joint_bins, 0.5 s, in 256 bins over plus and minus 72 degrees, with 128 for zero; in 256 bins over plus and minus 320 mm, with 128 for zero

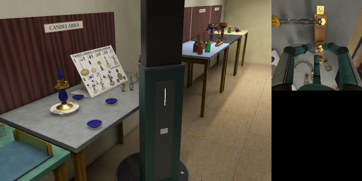R joints 20 -5 97 15 -62 145, 373 -100 73, -11 -9 -99, -98 -17 12, 35, tips 0 -26 152, 23 13 152, -22 13 152. Torso joints 826. Base. Camera -1264 518 587, 89 -29 -35, -31 -95 -2

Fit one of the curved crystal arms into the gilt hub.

128 128 126 128 130 127 33 128 131 128 126 126 128 130 127 128 128 128 128 128
